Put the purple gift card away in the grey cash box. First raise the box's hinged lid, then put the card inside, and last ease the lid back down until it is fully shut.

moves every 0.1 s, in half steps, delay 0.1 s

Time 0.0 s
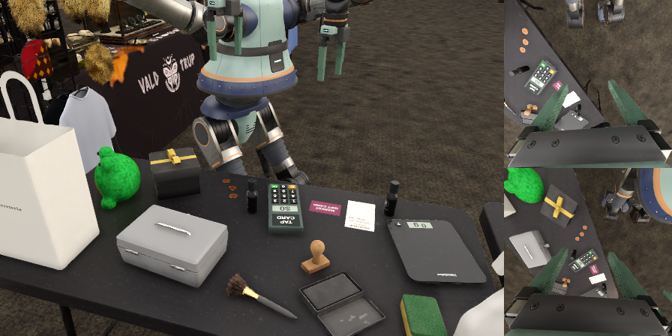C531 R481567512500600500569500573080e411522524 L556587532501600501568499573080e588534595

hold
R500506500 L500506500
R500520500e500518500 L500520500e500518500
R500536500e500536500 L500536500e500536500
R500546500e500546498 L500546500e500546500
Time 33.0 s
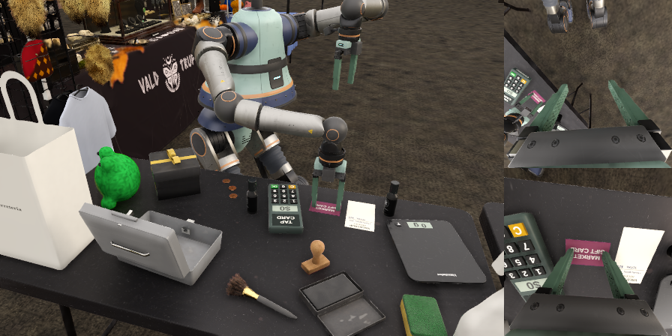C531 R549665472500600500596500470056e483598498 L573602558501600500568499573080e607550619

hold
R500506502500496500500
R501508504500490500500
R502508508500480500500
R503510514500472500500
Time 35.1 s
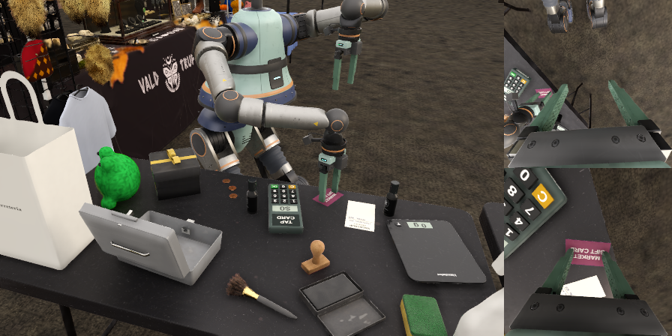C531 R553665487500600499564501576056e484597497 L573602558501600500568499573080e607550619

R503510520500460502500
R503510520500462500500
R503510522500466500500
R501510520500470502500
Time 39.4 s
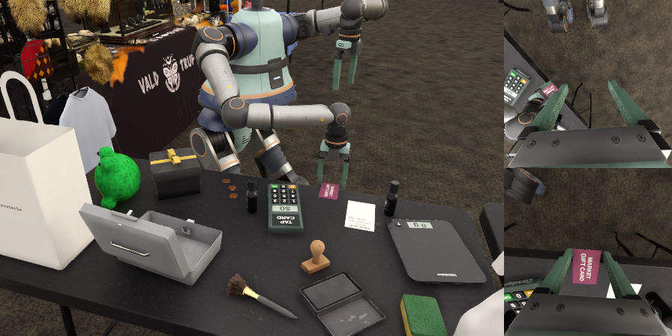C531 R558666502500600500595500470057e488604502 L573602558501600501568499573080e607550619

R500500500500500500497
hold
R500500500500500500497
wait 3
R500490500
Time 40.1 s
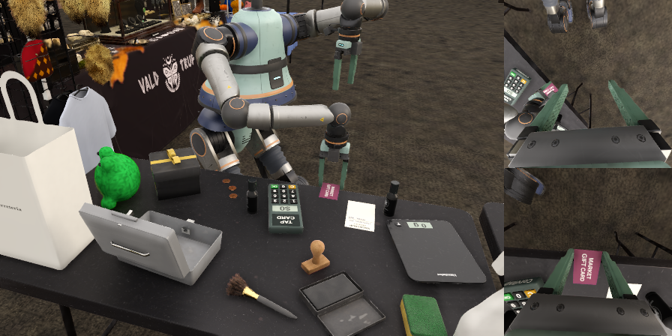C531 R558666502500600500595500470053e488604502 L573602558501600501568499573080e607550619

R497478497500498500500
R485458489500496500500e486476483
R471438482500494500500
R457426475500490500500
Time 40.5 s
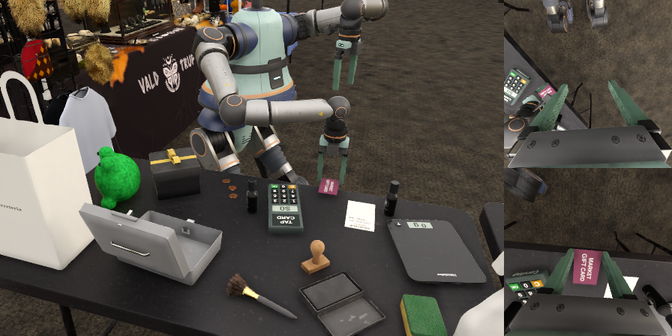C531 R555657499500600500596500473053e484599498 L573602558500600501568499573080e607550619

R447420468500488502500
R440418463500486502500
R435422460500484502500
R430436455500480500500
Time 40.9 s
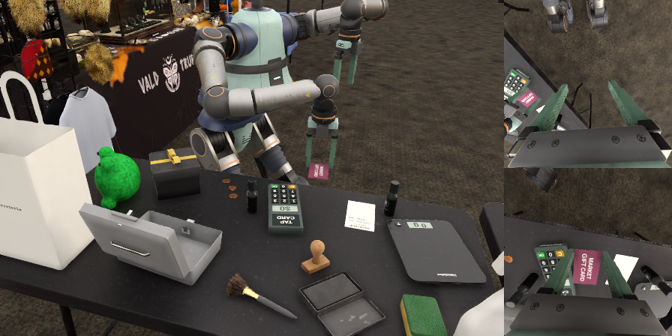C531 R542639492500600500599500483053e473592493 L573602558500600501568499573080e607550619

R422454451500478500500
R415470446500474502500
R410478444500470502500e419474499
R408482442500470502500e417472504
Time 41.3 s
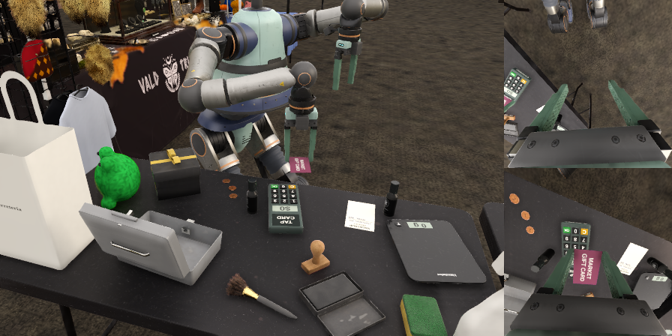C531 R527632482500600500600500500053e461588492 L573602558500600501568499573080e607550619

R408484442499470502500e422472509
R408484442499470502500
R410484442500470500500
R408484442500470500500
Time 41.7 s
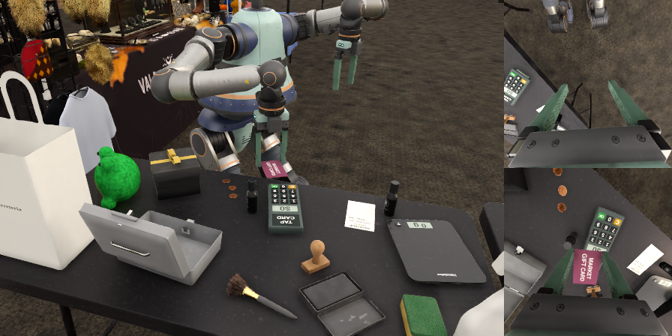C531 R504627468500600500597500525053e439581494 L573602558500600500568499573080e607550619

R405486441500468502500
R410494442500466502500
R410502442498466500500
R407508440498464500500
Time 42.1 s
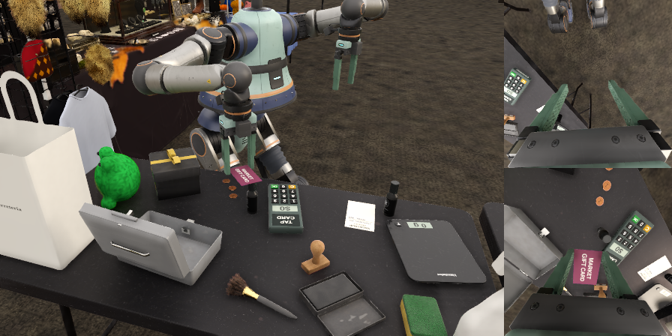C531 R483626456500600500588500548053e428577499 L573602558500600500568499573080e607550619

R407512440499462502500
R407514440499460502500
R408514442500460500500
R405514441500460500500
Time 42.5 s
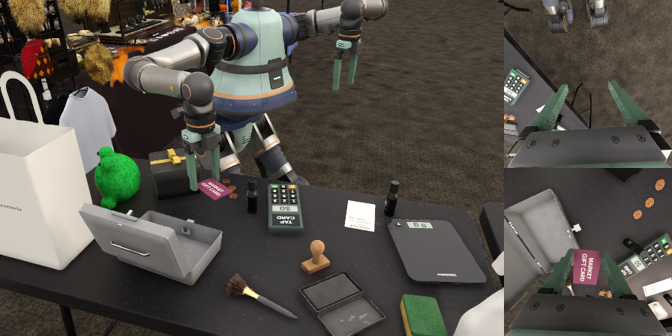C531 R462628443500600501570500571053e424575501 L573602558500600500568499573080e607550619

R410514442498462500500
R414516443499462502500
R419520446499464502500
R441534459498474500500
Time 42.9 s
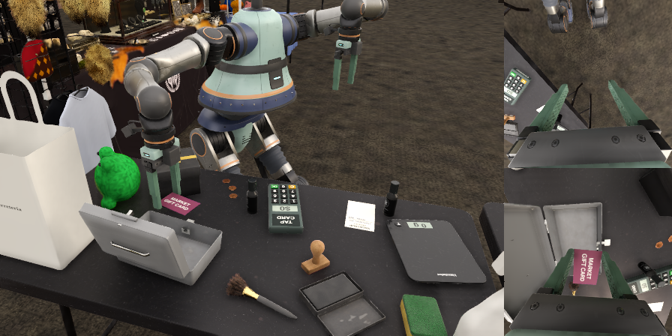C531 R443632431500600501548499587053e427577500 L573602558501600500568499573080e607550619

R460546473498482500500
R480544486
R495532495
R501518498
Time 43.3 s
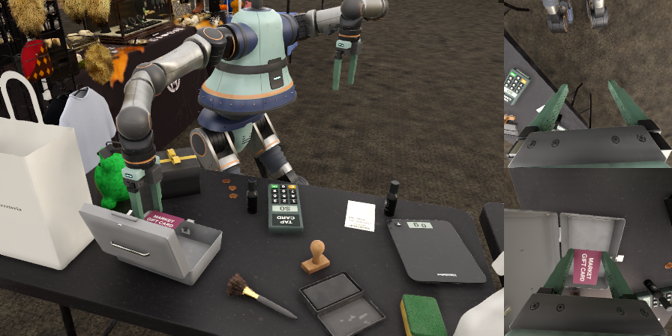C531 R437641428500600500541500591053e430579498 L573602558501600500568499573080e607550619

R502508500
R502504500
R500502500
hold
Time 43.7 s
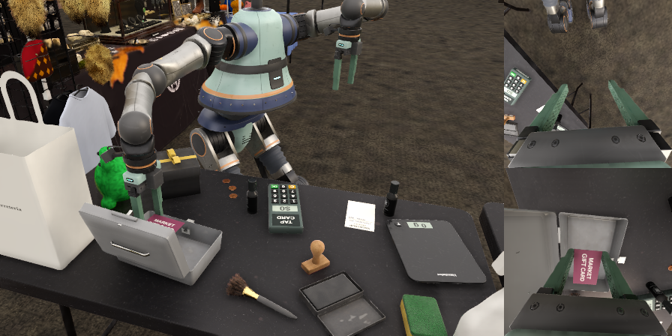C531 R437642427500600500541500591053e430580498 L573602558501600501568499573080e607550619

hold
R500516500500500502500
R499536502501500504500
R499562502503500505500
R497576503504500507500
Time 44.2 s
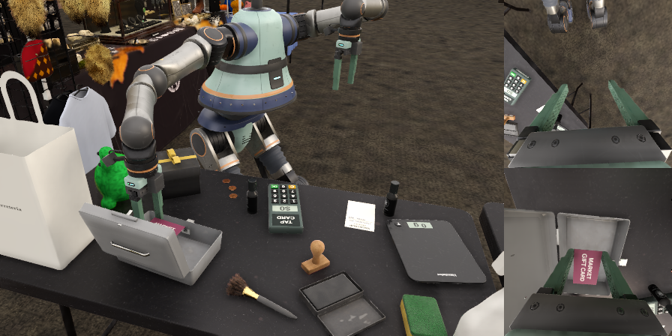C531 R437647428498600501541500591053e432582497 L573602558501600501568499573080e607550619

R497574503504500507500e531522492
R496556501
R498536500500500502500
R500522500500500502513
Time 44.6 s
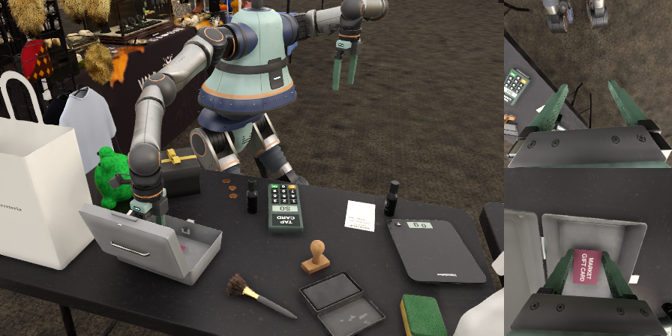C531 R436661428494600503541500591053e438587496 L573602558501600500568499573080e607550619

hold
hold
R500506502500500500500
hold
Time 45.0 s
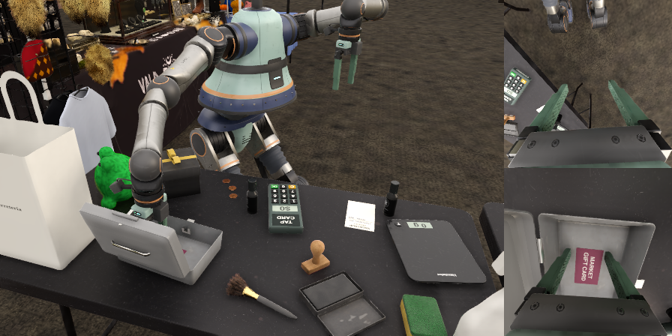C531 R436662428494600503542500591066e439587496 L573602558501600500568499573080e607550619

hold
R500498502
R500484500
R500456498494500501500
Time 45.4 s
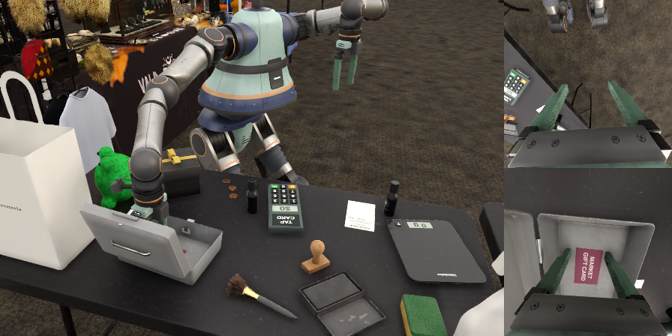C531 R436662428494600503542500591066e438587496 L573602558500600501568499573080e607550619

R501432498488500503500
R502414500483500506500
R508402500475500508500
R517398504471500509500
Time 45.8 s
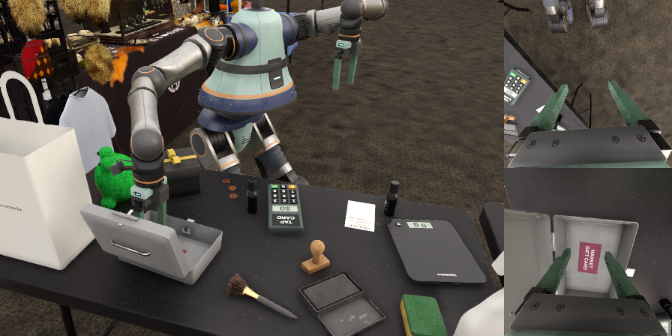C531 R437649428491599495541509591066e428580500 L573602558501600501568499573080e607550619

R524396505471498507500
R525398502471498507500
R520404499471498509500
R508420484475498508500
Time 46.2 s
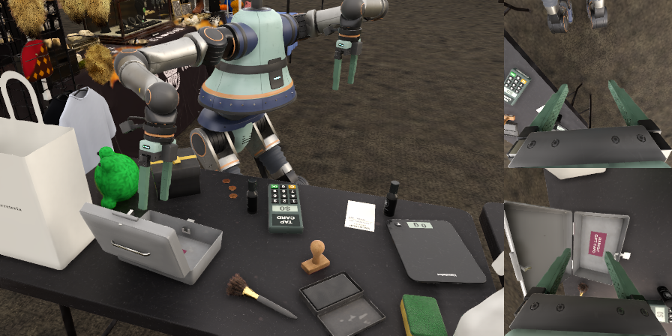C531 R441623428483594470539535585066e415570508 L573602558500600501568499573080e607550619

R491440463481500507500
R474462443484500504500
R462480429488498503500
R459484425490498502500
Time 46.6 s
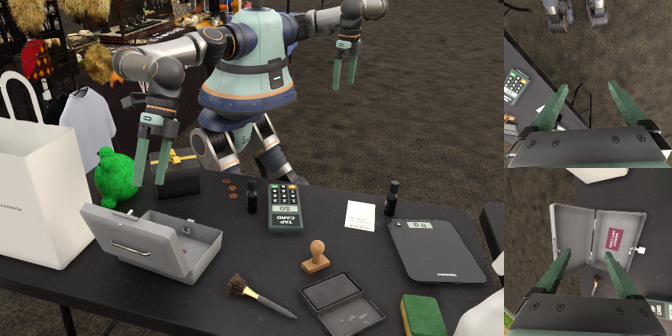C531 R438612419479588457537548580066e418572505 L573602558501600501568499573080e607550619

R463488431491500504500
R472492451493500504500
R483496473494500501500
R490496486496500501500
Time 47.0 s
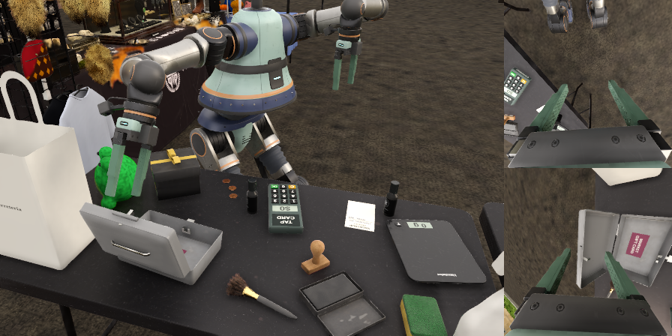C531 R431610407478586453536552578066e423574502 L573602558501600500568499573080e607550619

R496498493
R499500496
R500500498
hold
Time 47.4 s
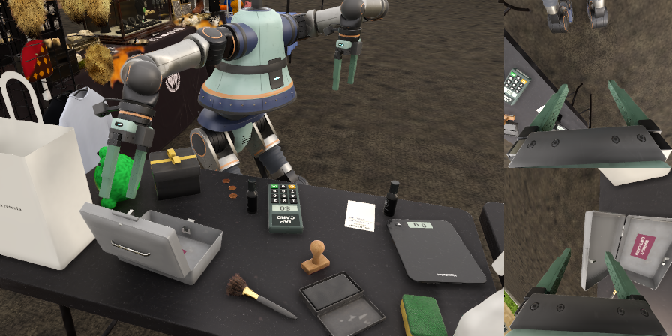C531 R430610405478585452535553577066e425574501 L573602558501600501568499573080e607550619

hold
R497510495
R495520489
R493536481
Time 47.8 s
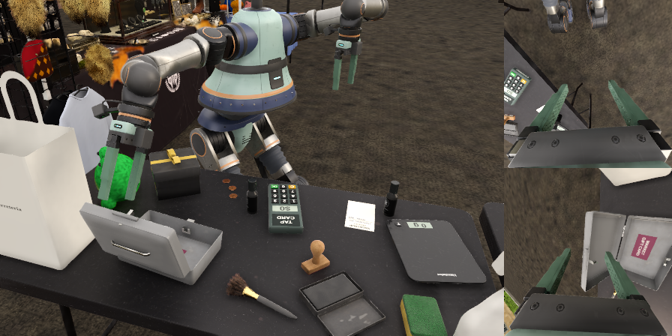C531 R429612404478585452535553577066e425575500 L573602558501600501568499573080e607550619

R490548474
R486552468
R487550470
R490538476
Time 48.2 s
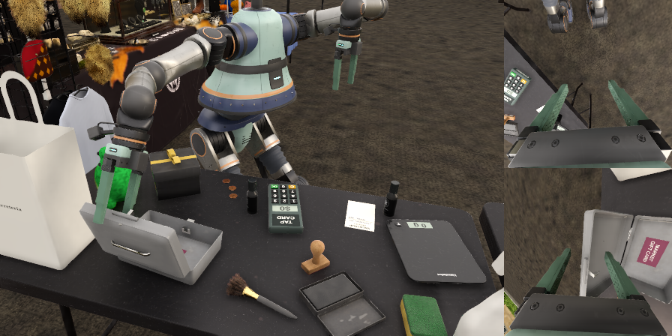C531 R427621399478585452535553577066e430577498 L573602558501600500568499573080e607550619

R494524485498500500479
R502512500
R506504515500500500475
R508492523
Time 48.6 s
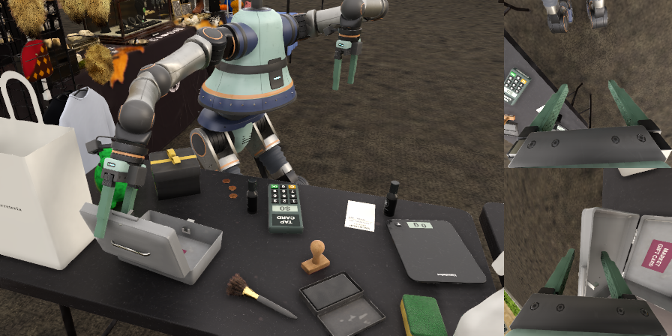C531 R426626398478585451535553577042e432579497 L573602558501600501568499573080e607550619

R510480522502500500491
R512478524
R510480526
R511482530
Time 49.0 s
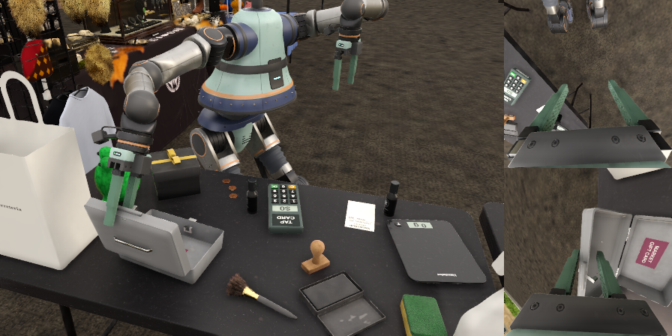C531 R429621403478585452535553577033e426577500 L573602558500600501568499573080e607550619

R513486530
R509492518
hold
hold
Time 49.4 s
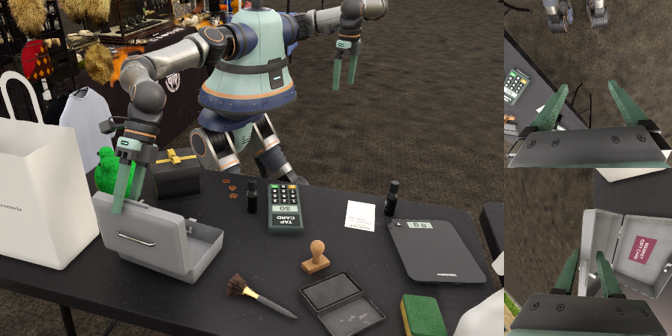C531 R431619406477585452535553577033e422575503 L573602558500600501568499573080e607550619

hold
R506494515
R513490530
R516490539
R518494539500500500503
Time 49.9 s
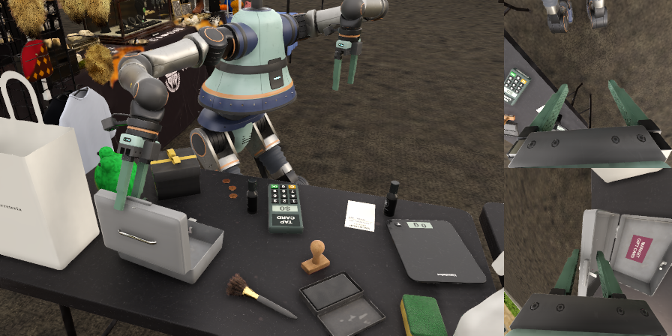C531 R432618410477585452535553577033e418572505 L573602558501600501568499573080e607550619

R515496536498500500500
R511496530496500501504
R511502528496500501500
R513508530496500501505
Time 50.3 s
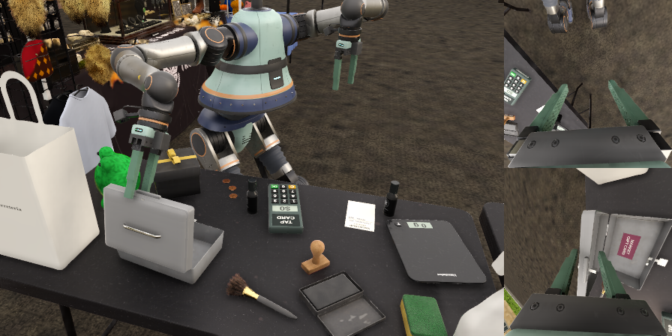C531 R435617418477583449535556575040e413568509 L573602558501600501568499573080e607550619

R516516533496500501500
R515518536495500503505e485492514
R515522536495500503500
R516524533494500501505
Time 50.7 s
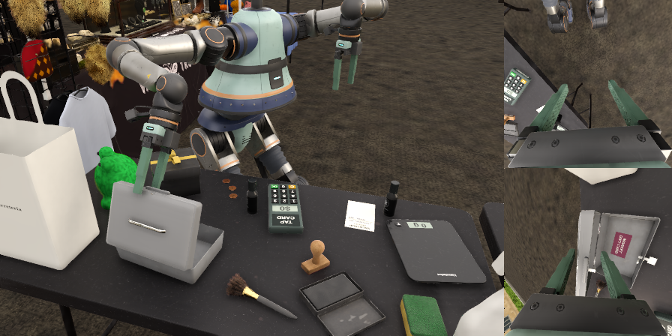C531 R439620425475580446533560573051e410566513 L573602558501600501568499573080e607550619

R514530534494500501500
R513530530493500504504
R513534528493500504500
R513538528492500502500
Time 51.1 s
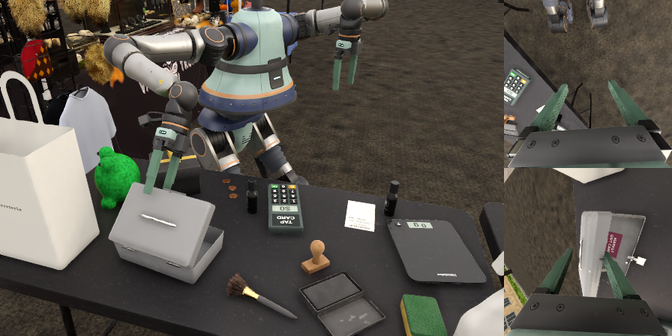C531 R442626431473577442532564570060e409564514 L573602558501600501568499573080e607550619

R510542526492500502500
R510544522493500504500
R508542517495500503500
R507536513495500503500
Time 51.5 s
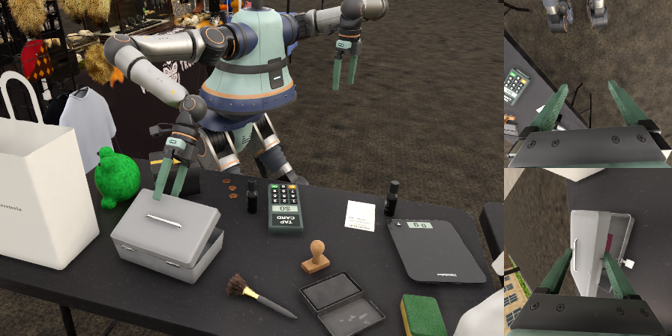C531 R444636436471572437530569566060e410565513 L573602558501600501568499573080e607550619

R504524507
R500514502
R500510502
R501510504
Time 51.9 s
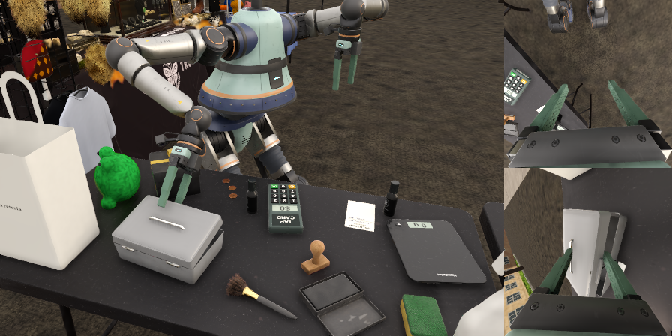C531 R445640438470571436529571564060e411567512 L573602558501600501568499573080e607550619

R502508508
R504506509
R504506509
R504506509
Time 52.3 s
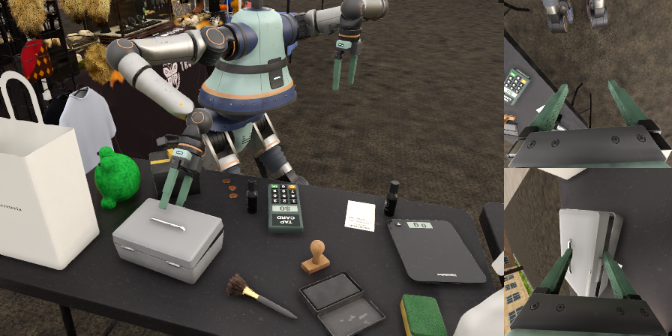C531 R446642439470571436529571564060e411567512 L573602558501600501568499573080e607550619

R504504509
R504504509
R504502509
R504502509
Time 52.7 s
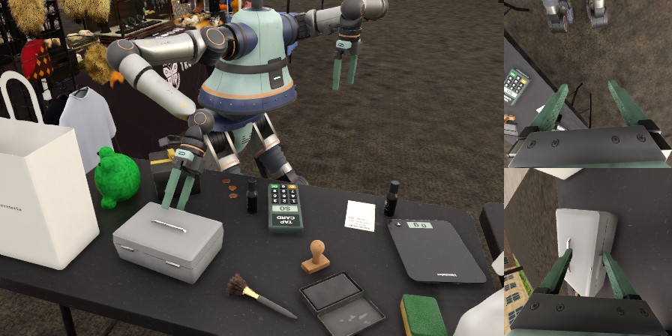C531 R446643441470571436529571564060e411567512 L573602558501600501568499573080e607550619

R505502511
R505500511
R502500508
hold
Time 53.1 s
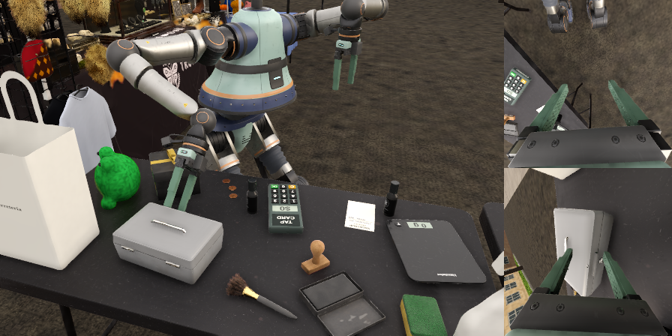C531 R447643443470571436529571564060e411567512 L573602558501600501568499573080e607550619

hold
hold
R503492503500500500520
R504482507
R505462511
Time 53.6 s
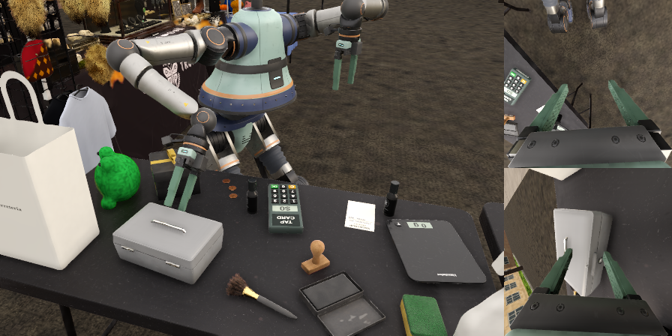C531 R448642444470571436529571564069e411566512 L573602558501600501568499573080e607550619

R505442513
R505422513
R502410510
R501406506
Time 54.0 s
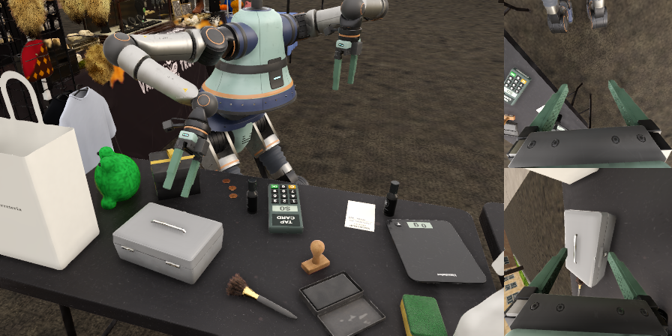C531 R449628447470571436529571564080e407561517 L573602558501600501568499573080e607550619

R501416506
R501442504
R502466501e493504506
R500482500498500500500
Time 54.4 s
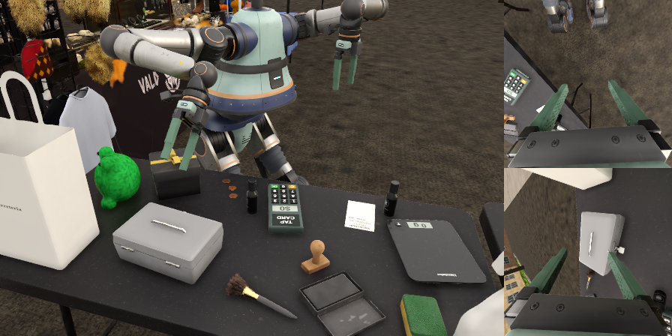C531 R449613448471571436530570564080e405560520 L573602558501600501568499573080e607550619

R500492500
R500496498
hold
hold
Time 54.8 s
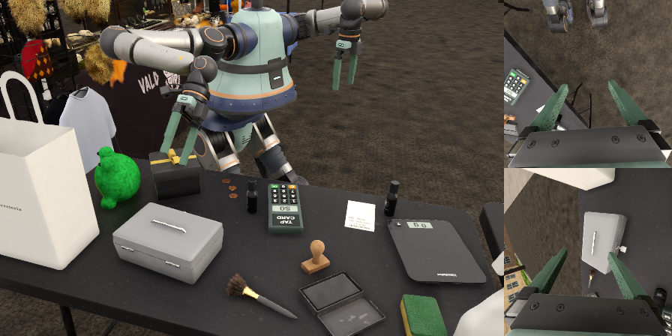C531 R450611448471570435529571564080e405560520 L573602558501600501568499573080e607550619

hold
hold
hold
hold
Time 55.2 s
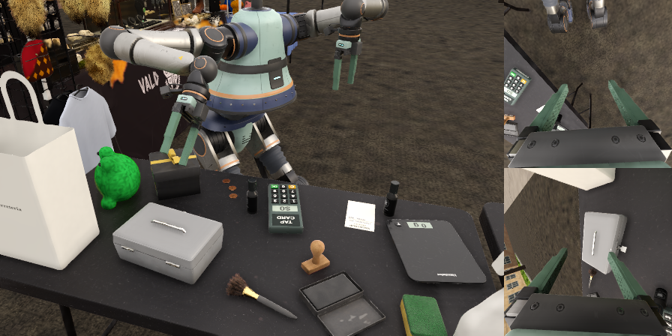C531 R450611448471570435530571564080e405560520 L573602558501600501568499573080e607550619

hold
hold
hold
hold
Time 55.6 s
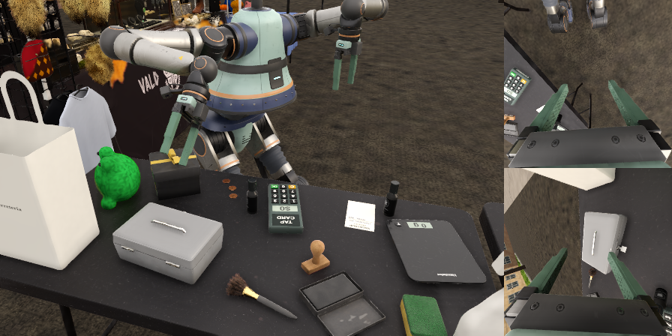C531 R450611448471570435529571564080e405560520 L573602558501600501568499573080e607550619

done
